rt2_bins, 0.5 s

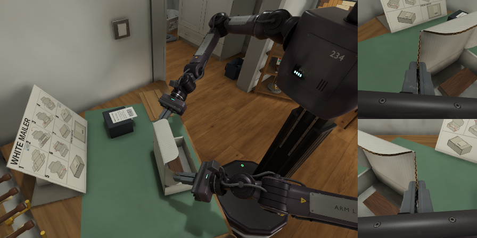R 565 -237 940, 80 44 -41, 49 -87 1, 3. L 609 12 939, 59 -69 -42, -76 -65 0, 2. Base. Camera 790 290 1529, -36 -61 -70, -89 46 6

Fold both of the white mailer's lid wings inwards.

0 150 143 128 127 131 71 245 146 126 128 130 131 185 245 128 128 128
